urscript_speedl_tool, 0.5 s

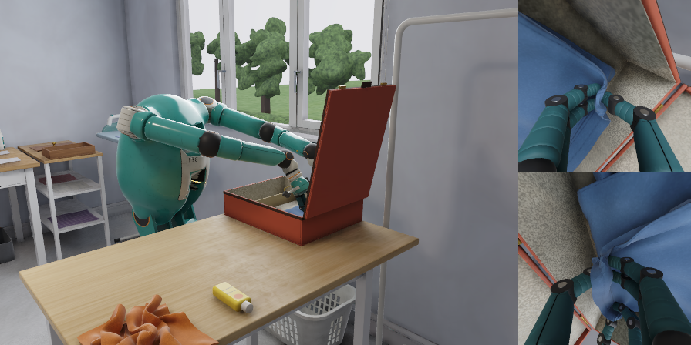R 205 553 1543, 48 85 -23, -46 47 75, 0, tips 0 -5 144, 12 11 146, -12 11 145. L 306 553 1628, 41 86 -30, 86 -47 -19, 0, tips 0 2 144, 12 -13 146, -12 -12 145. Base. Camera 624, 0 25 97, 100 1 0

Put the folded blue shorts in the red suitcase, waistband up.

speedl(in_tool([0.002, 0.007, 0.024, 0.00, 0.00, 0.00]), a=5) # right
rq_move(255) # right
set_thumb([0.000, 0.000, 0.000]) # right
set_index([0.000, 0.000, 0.000]) # right
set_middle([0.000, 0.000, 0.000]) # right
speedl(in_tool([0.000, -0.008, 0.024, 0.00, -0.01, 0.00]), a=5) # left
rq_move(255) # left
set_thumb([0.000, 0.000, 0.000]) # left
set_index([0.000, 0.000, 0.000]) # left
set_middle([0.000, 0.000, 0.000]) # left
set_base([0.000, 0.000, 0.000])
